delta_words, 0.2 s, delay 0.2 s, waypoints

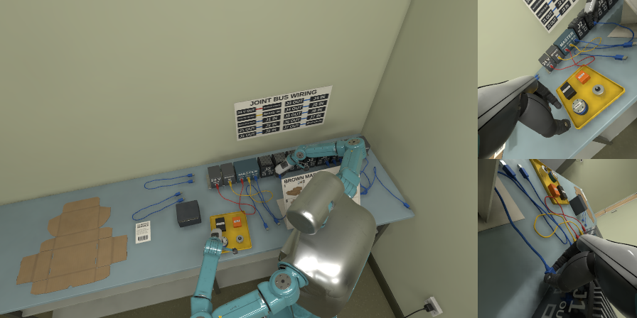R 168 1442 1037, -9 97 21, -93 0 -37, 4, tips 20 32 124, 16 57 126, 7 45 63. L -158 1320 568, 0 100 0, 14 0 -99, 15, tips 15 -26 124, 15 -68 125, 6 -43 74. Base. Camera 1492, -4 78 63, 100 5 0

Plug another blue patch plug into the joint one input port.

R away 4 cw 1 tipleft 1 close 4t500520493i503482493m500499501 L right 1 away 1 cw 1 open 1t500501500i500501500m500500499 B500500500
